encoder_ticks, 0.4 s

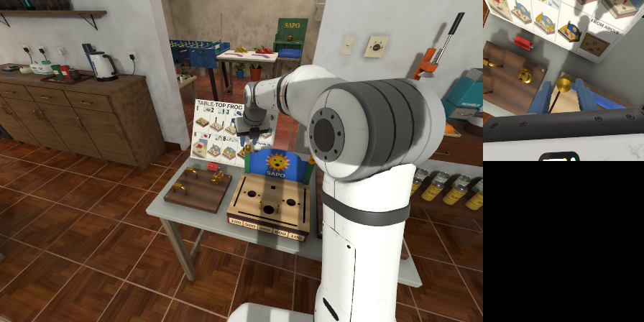R joints -23 18 92 1 49 -1, 611 234 201, 32 14 -93, 39 -92 0, 38. Torso joints 365. Base. Camera 8 164 603, 76 12 -63, 16 -99 0
1788,2252,3095,2054,2609,2042,38,365,0,0,2048

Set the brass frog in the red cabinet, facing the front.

1779,2281,3013,2080,2674,1957,56,365,0,0,2048
